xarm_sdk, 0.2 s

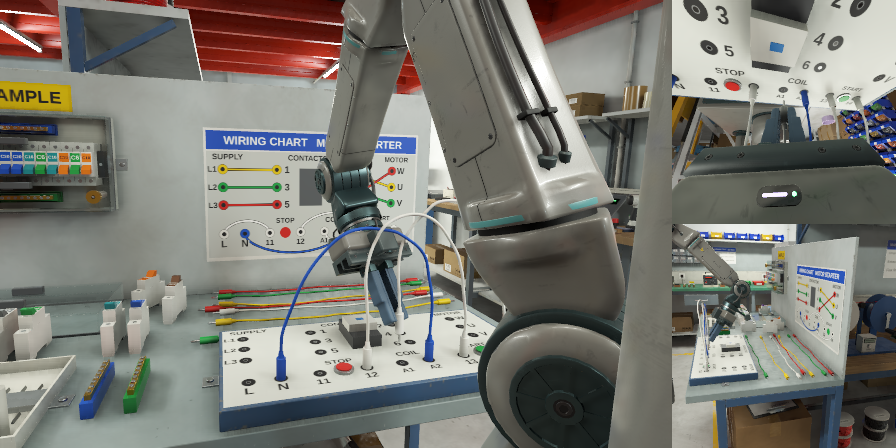R 326 -26 90, -58 -7 -81, 12 -99 0, 10. Base. Camera -118 289 292, 88 -45 -14, -45 -89 2
arm.set_servo_cartesian([325.9, -26.2, 89.6, 179.8, 35.4, 7.0])
arm.set_gripper_position(80)
base.move(0.0, 0.0, 0.0)

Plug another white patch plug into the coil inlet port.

arm.set_servo_cartesian([321.1, -26.5, 77.5, 179.9, 35.7, 5.1])
arm.set_gripper_position(0)
